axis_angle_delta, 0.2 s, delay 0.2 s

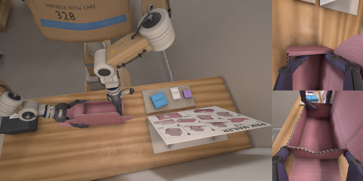R 428 -77 39, 6 82 -57, 100 -7 0, 109, tips 0 -65 146, 0 61 148. L 447 100 69, 41 10 -91, 91 5 41, 38, tips 0 27 146, 0 -28 147. Base. Camera 618 104 754, -37 13 -92, 16 98 7

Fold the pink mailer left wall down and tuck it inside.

right position: 0.0 0.0 0.0; gripper: 9.4; thumb: 0.0 1.6 0.2; index: 0.0 -2.2 0.2
left position: 0.0 0.5 0.3; rotation: 0.06 0.75 0.66 0.8; gripper: 3.4; thumb: 0.0 -0.5 -0.1; index: 0.0 0.0 -0.1
base: 0.0 0.0 0.0
